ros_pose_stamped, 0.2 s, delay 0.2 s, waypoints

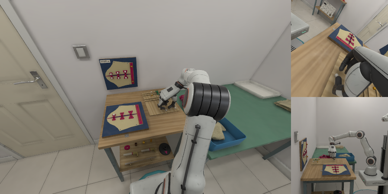R 526 -153 26, -1 -1 -100, 2 100 -1, 9, tips 24 45 154, 25 89 157, 9 61 105, -14 57 94, -31 55 84. Base. Head -14 37. Camera 26 135 553, 78 -19 -60, -24 -97 0
pose: {position: {x: 0.5263, y: -0.1530, z: 0.0263}, orientation: {x: -0.008, y: -1.000, z: 0.004, w: 0.003}}
gripper: {position: 0.0091}
thumb: {thumb_x: 0.0245, thumb_y: 0.0449, thumb_z: 0.1542}
index: {index_x: 0.0248, index_y: 0.0893, index_z: 0.1567}
middle: {middle_x: 0.0093, middle_y: 0.0615, middle_z: 0.1053}
ring: {ring_x: -0.0141, ring_y: 0.0567, ring_z: 0.0939}
little: {little_x: -0.0306, little_y: 0.0555, little_z: 0.0843}
base: {forward: 0.0000, left: 0.0000, turn_left: 0.000}
head: {pan: -0.238, tilt: 0.638}

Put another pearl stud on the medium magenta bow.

pose: {position: {x: 0.5261, y: -0.1517, z: 0.0086}, orientation: {x: -0.008, y: -1.000, z: 0.004, w: 0.002}}
gripper: {position: 0.0099}
thumb: {thumb_x: 0.0245, thumb_y: 0.0442, thumb_z: 0.1542}
index: {index_x: 0.0254, index_y: 0.0892, index_z: 0.1568}
middle: {middle_x: 0.0093, middle_y: 0.0615, middle_z: 0.1054}
ring: {ring_x: -0.0142, ring_y: 0.0567, ring_z: 0.0940}
little: {little_x: -0.0297, little_y: 0.0557, little_z: 0.0840}
base: {forward: 0.0001, left: -0.0001, turn_left: 0.001}
